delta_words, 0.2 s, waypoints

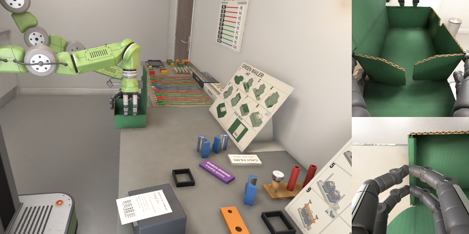R -164 425 957, 2 100 -7, -21 7 97, 0, tips 18 -7 147, 18 4 145, -18 5 145, -18 -7 147. L -207 471 1146, 17 32 -93, -98 0 -18, 126, tips 19 81 143, 18 -81 142, -18 -80 143, -18 81 143. Base. Camera 1353, 3 41 91, 100 -7 0

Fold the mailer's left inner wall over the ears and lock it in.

R left 1 down 17 near 2 tipaway 0t500505498i500496499m500497499r500506497 L right 1 tipaway 0t500500500i500500501m500499500r500501500 B500500500
